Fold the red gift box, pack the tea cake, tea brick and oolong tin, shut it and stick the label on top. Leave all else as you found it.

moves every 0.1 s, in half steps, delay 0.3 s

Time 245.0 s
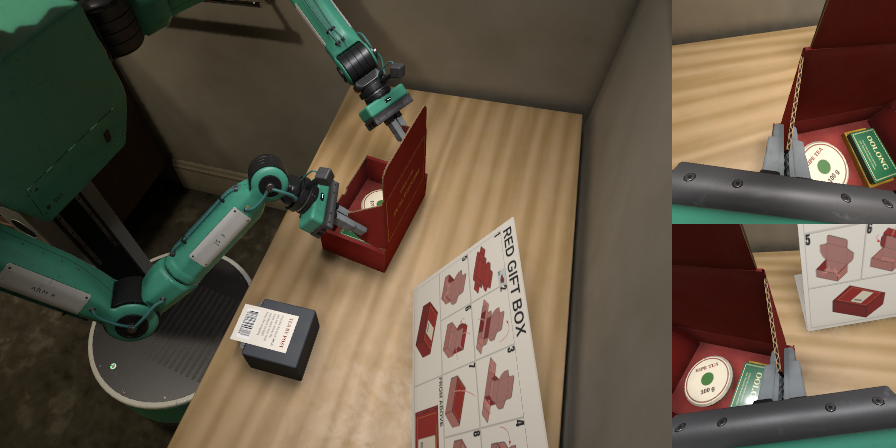C553 R500689388576564487484499401002e387698356 L528690441555563445428501430002e447623543

R493506519494538475500e525482506 L479514492485462484500
R490510518490530469500e514488500 L479518497483470477500
R486514516484518463500e495504496 L479524504481482470500
R482520513479506459500e481516488 L479528508481494462500
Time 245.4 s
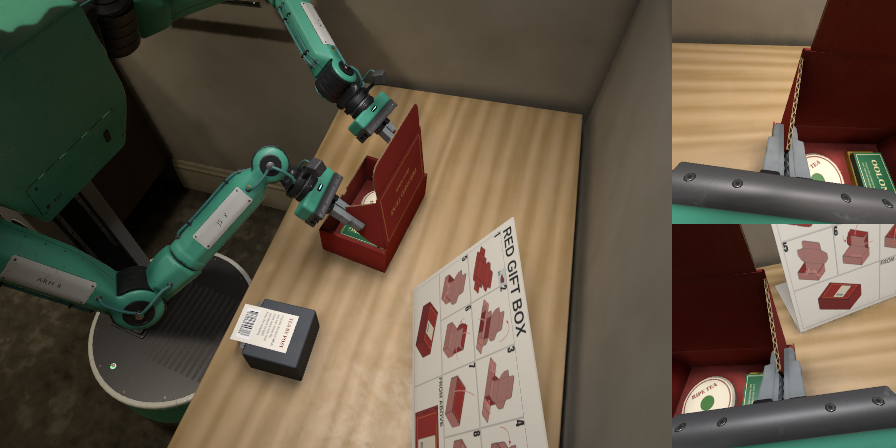C553 R499691391577553465458500409002e389696358 L525692440573552457449501414002e446634543

R481524512476498458500e478518481 L480532510481500458500
R484518508480496468500 L485526507487502468500
R492508505
hold
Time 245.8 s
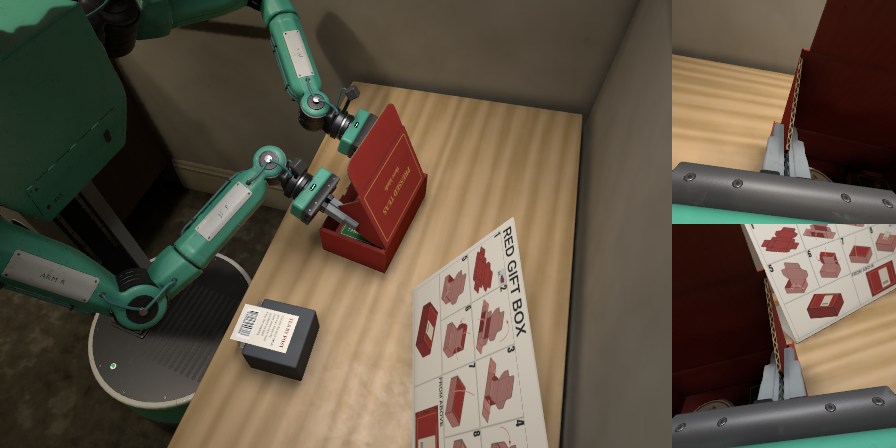C553 R497695394583526451448504415002e386698355 L521696440588524459458497409002e442645543

hold
R499496503497498499500 L498504501503500501514
hold
hold
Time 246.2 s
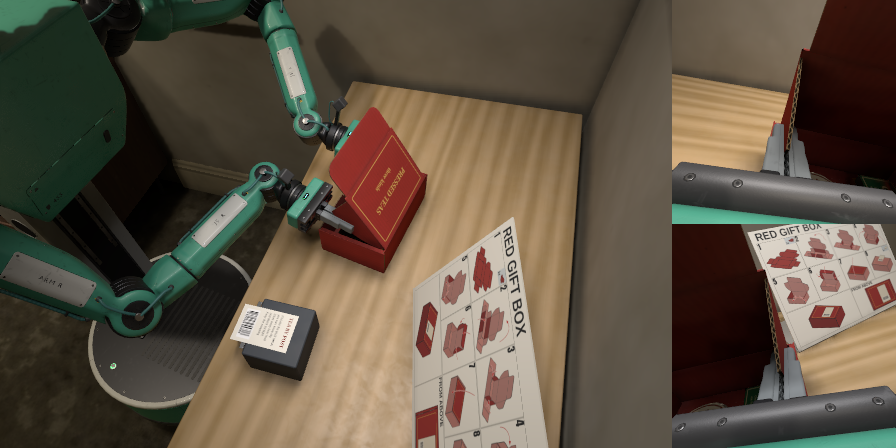C553 R495697395585515450449504414002e385699355 L519698441589513457457496410002e442648542

hold
hold
L468492513503498501500
L422484533506498501507
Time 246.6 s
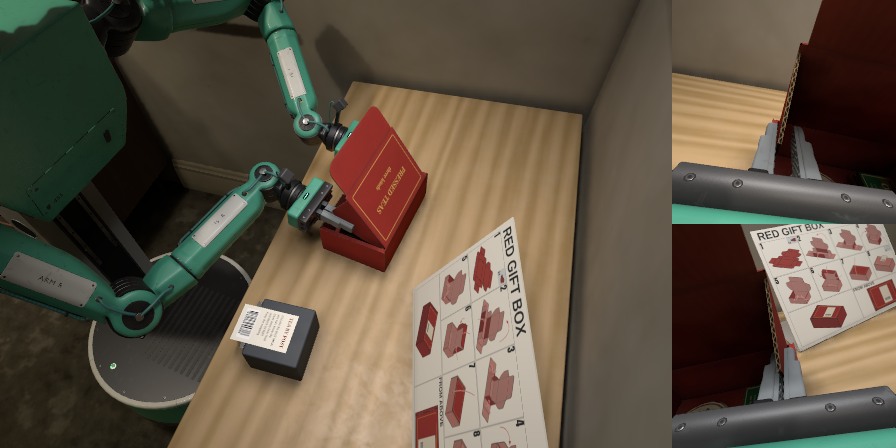C553 R495697395586515451450504414002e385699354 L519699441589513457457497410016e442648542

L426472547519504507500
L472460549542512514507
L510456541554518518500
L521458534552520519500
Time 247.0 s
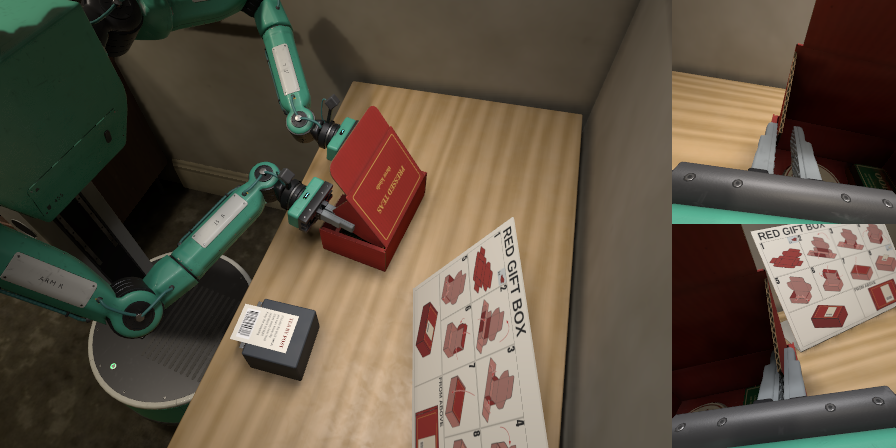C553 R496697395586515451450504413002e385699354 L509697446589517458457499410024e436642549

L522458527548520517508
L521458518547524515500
L521458510546528513508
L523456499545532512500
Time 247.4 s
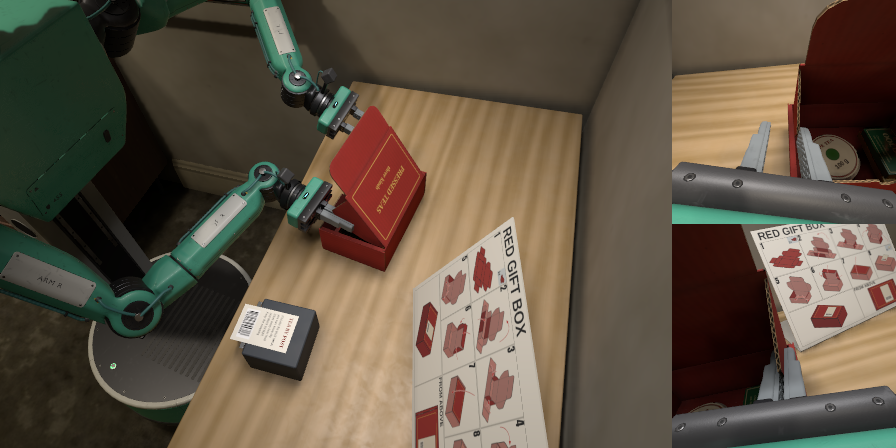C553 R495697395586515451450504413002e385699354 L511689454580543458445525421039e430627556

L525454491547538511508
L524452482547542511500
L523452476547546511507e552488462
L523450473546548509500e558484454
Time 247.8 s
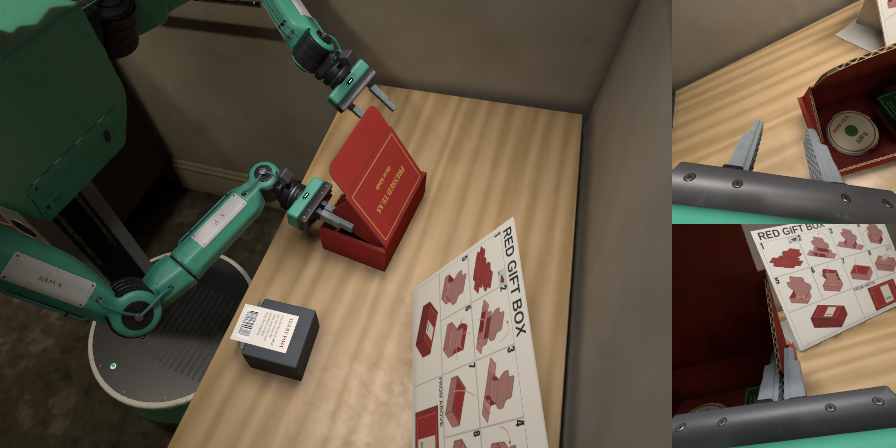C553 R495697395586515451450504413002e385699354 L517679456566564460427542446054e433624555

L526448474546548509508
L526448474546548509500
L525448472546548509507
L515452460541544509500
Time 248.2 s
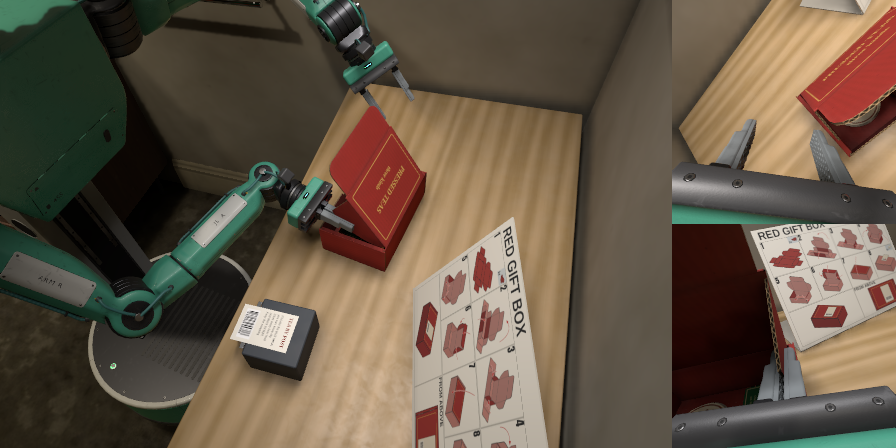C553 R495697395586515451450504413002e385699354 L523669452548581466413548490069e445621545

L498460440535536506500
L478472424524524504500e550478426
L461488416512510504503e539482435
L451500415e531490445
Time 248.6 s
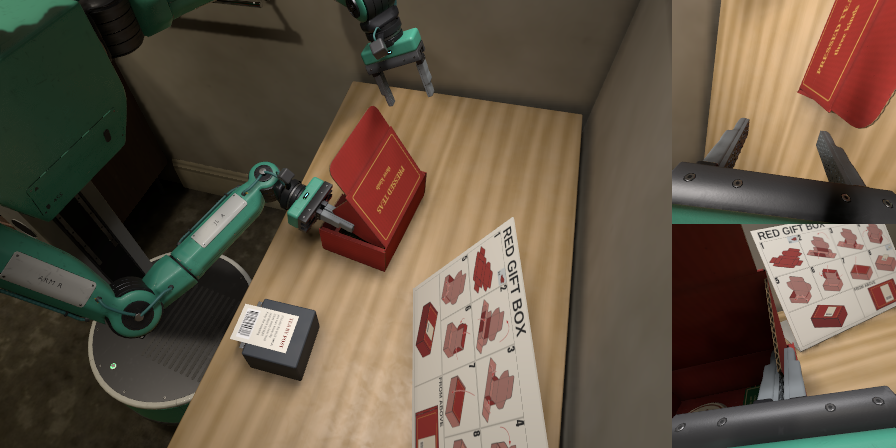C553 R495697395586515451450504413002e385699354 L528659444532592480414538534077e458616530

L448506417501500502500
L443516444501500502500
L436534481502500503500
L440548510503500505500
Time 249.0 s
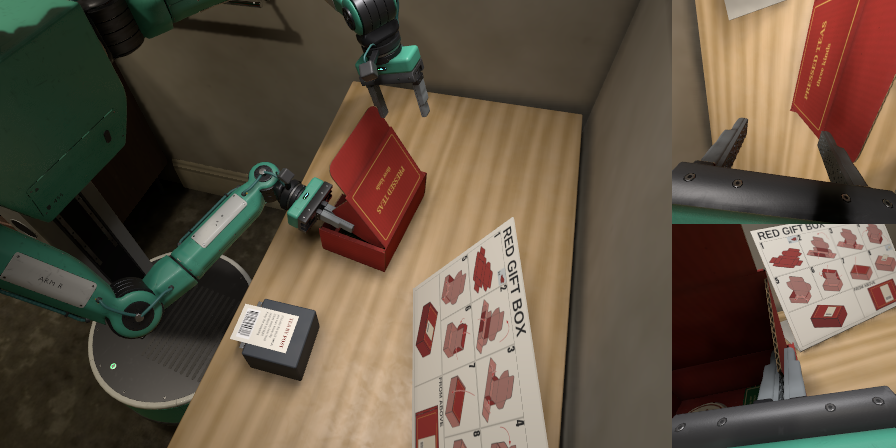C553 R495697395586515451450504413002e385699354 L520657426529595486416532543080e466614517

L450558518505500511500
L467566511506500513500
L485574502506500513487
L498572497504500510500e508520483
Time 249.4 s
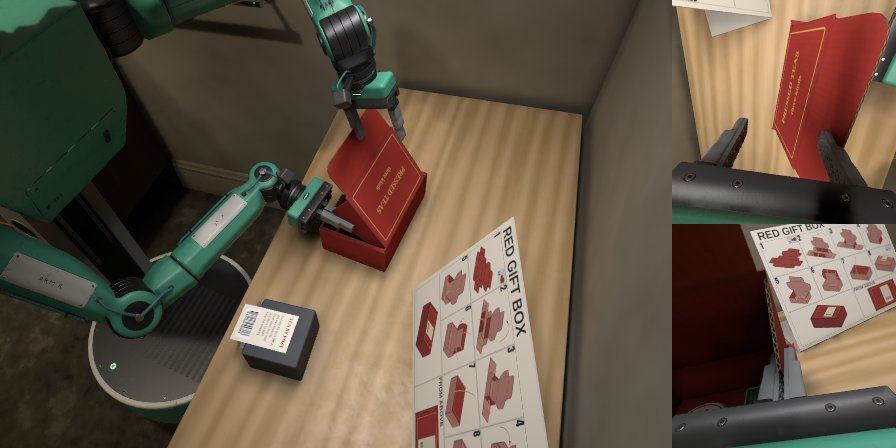C553 R495697395586513451450504414002e385699354 L507667424524596488414527544079e465617519

L506564494502500506465
L511552491
L519540488499498498500
L515538490499498498500
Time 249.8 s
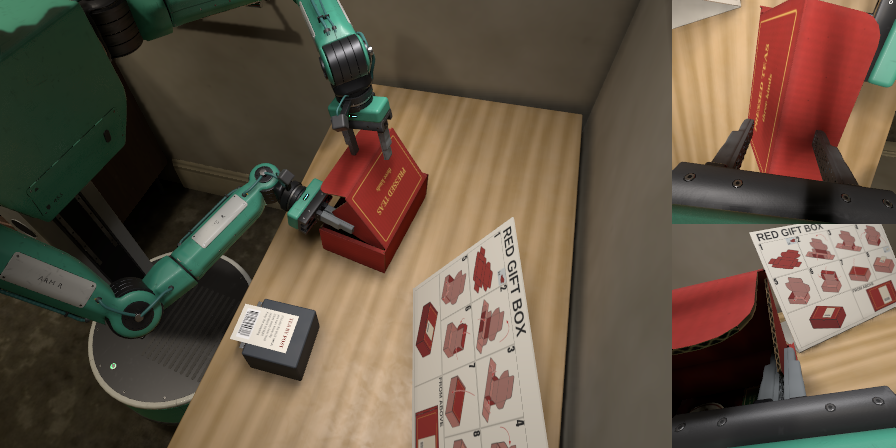C553 R495698395586514450449503414002e385699354 L506680424517598492413519545056e466621517

hold
hold
hold
R498492504502498499514
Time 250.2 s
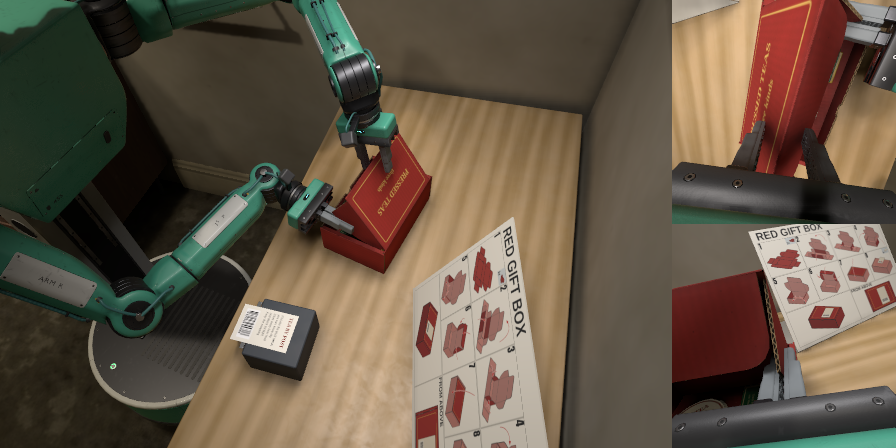C553 R495698395585514450449502414002e385699355 L509686422519598491413521544042e467624515

hold
hold
hold
hold
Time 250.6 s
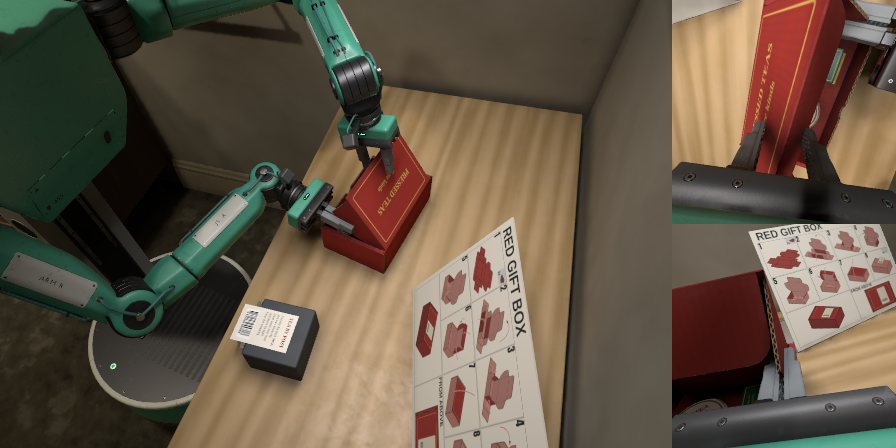C553 R495697395585514450449503414015e386699355 L509686422519598491413521544043e467624515

R470494516498502501500
R426484544495506503506e482510523
R397476539482502513500e480510498
R394474505465494527506e479510456
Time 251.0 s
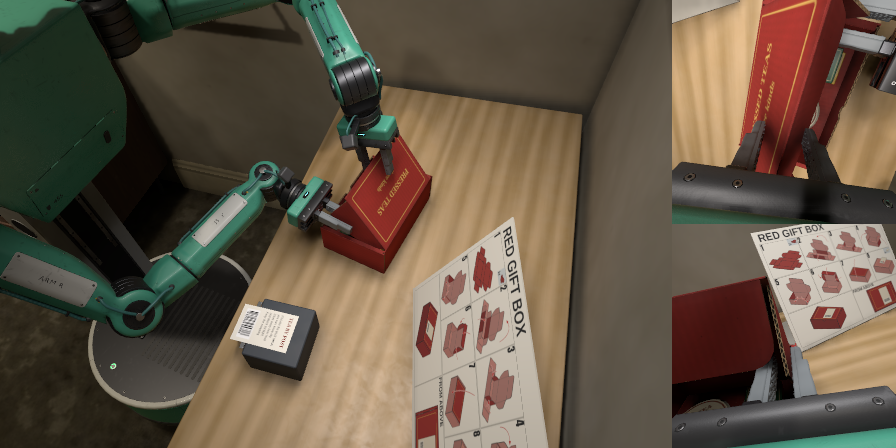C553 R495697396586514450449503414016e385700355 L509687422519598491413521544042e467624515

R399480464454488532500e472510423 L498512501496502490500
R407484438453486530500e468508404 L495524508488508477500
R413490430451484527500e466500394 L492532514481510467500
R418494434445482525504e468488390 L491534515480506465500
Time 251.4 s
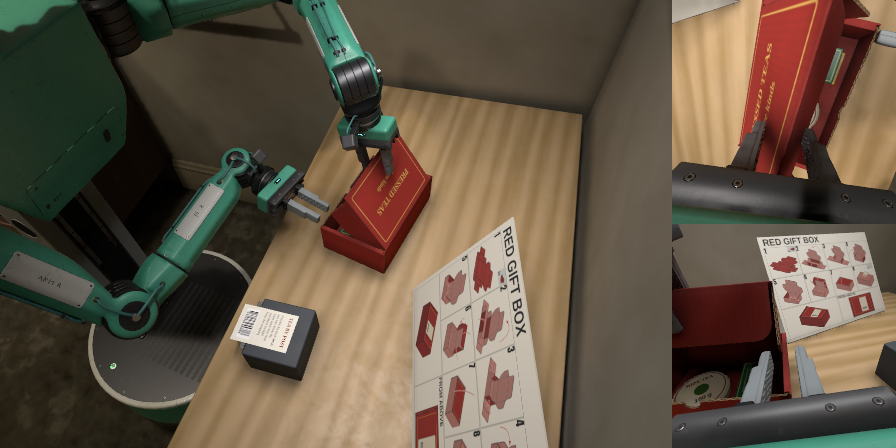C553 R474692400585516449452481414025e379703348 L509687422519598490413522544042e467624516

R423498438441480526500e471476391 L489534512481502467500
R428500442439480527500e472470395 L489534509482502468500
R430502442438480525500e471464398 L489536509482500468500
R430502442439480524504e469456399 L491536508482500468500
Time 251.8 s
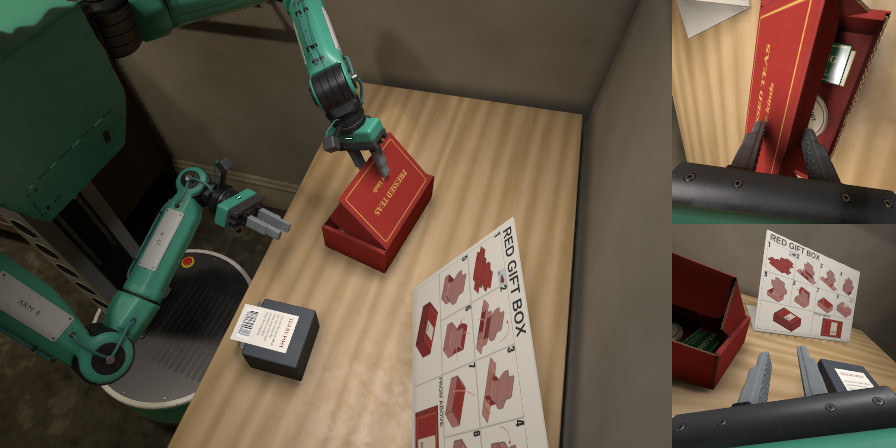C553 R456691386588514455471441425029e372701324 L507693424540588477424547544042e460628527

R429506436439478524500e463448396 L491528508489500483503
R430508431441478526500e455440396 L492514505504500507508
R434514414446482523500e442430393 L492504505515500524500
R440518398455486519500e423420390 L490502504519500530508
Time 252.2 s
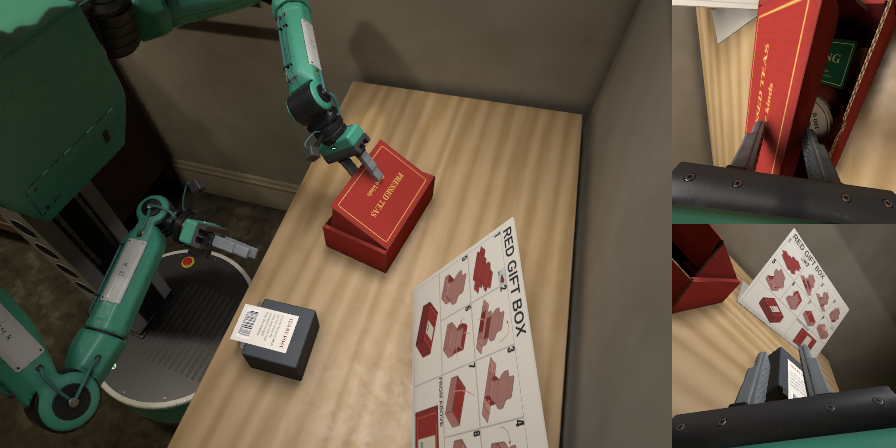C553 R441691374593512464494410456033e365692302 L505700426558574466437568538043e454634533

R457516416470490512500e434434418 L487502506520498535500
R480506461487496506500 L485498507521500537512
L484500508520500535500
L485498510520500535500
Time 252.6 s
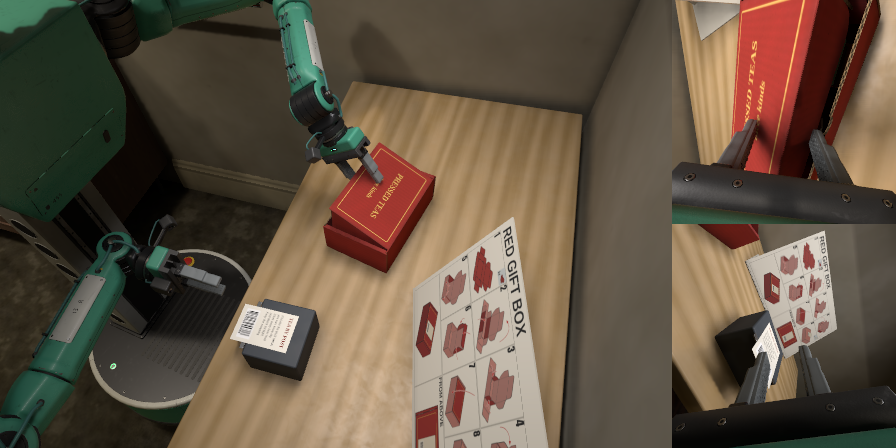C553 R428695354595514472513401494033e352677281 L503701427542587476425549544061e458630529

R497498499 L482510509518500529500
L484524508514500522497
L485534507511500517500
L488536507510500515500
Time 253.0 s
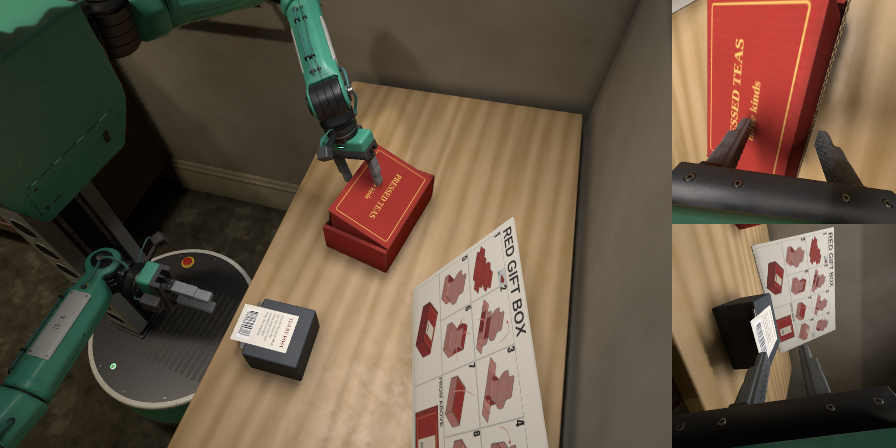C553 R427695353595514472514401495033e351676280 L500701429521597487417525549073e462628523

L490526506507500512500
hold
L497504502
hold
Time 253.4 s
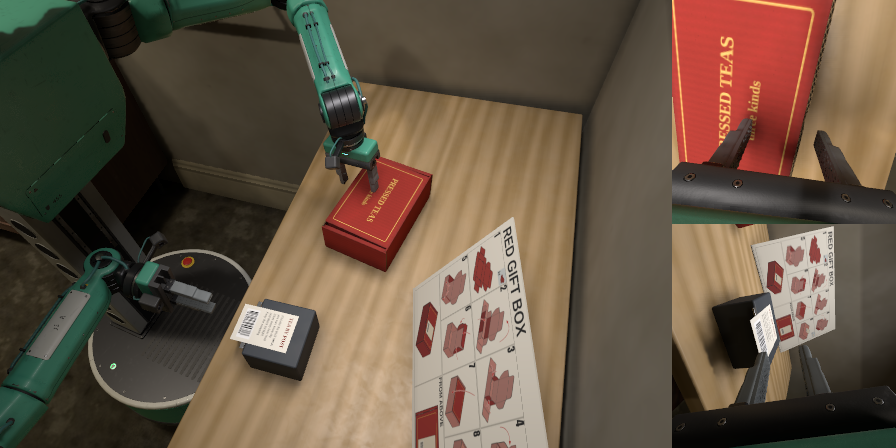C553 R427695353595514472514401495033e351676280 L498708430509599495414511550070e464630519

hold
hold
R500500500
R501500502
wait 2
